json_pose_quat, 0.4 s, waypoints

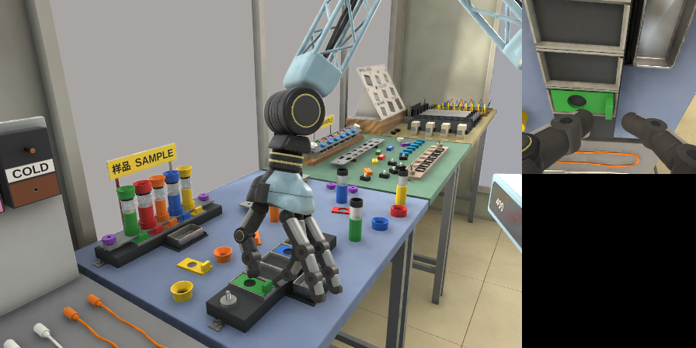R 571 109 68, 12 32 -94, -93 36 0, 28, tips 0 -28 175, 30 113 166, 0 24 178, -30 111 167. Base. Camera 428 648 426, 25 -92 -31, -97 -25 -4
{"arm": {"position": [0.571, 0.109, 0.068], "rotation": [0.143, -0.559, 0.811, 0.097], "gripper": 0.028, "thumb": [0.000, -0.028, 0.175], "index": [0.030, 0.113, 0.166], "middle": [0.000, 0.024, 0.178], "ring": [-0.030, 0.111, 0.167]}, "base": [0.000, 0.000, 0.000]}

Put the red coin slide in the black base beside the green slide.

{"arm": {"position": [0.550, 0.046, 0.119], "rotation": [0.102, -0.376, 0.915, 0.104], "thumb": [0.000, -0.027, 0.175], "index": [0.030, 0.124, 0.158], "middle": [0.000, 0.025, 0.178], "ring": [-0.030, 0.124, 0.157]}}
